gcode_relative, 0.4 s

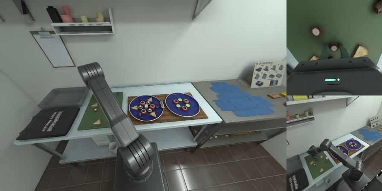R 651 295 25, 0 0 -100, -8 -100 0, 36. Base. Head -7 42. Camera -84 -8 718, 74 -9 -67, -12 -99 0

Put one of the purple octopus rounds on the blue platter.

G91 G1 X0.4 Y-0.1 Z-0.1 A-0.1 B0.1 C0.0 S29.9
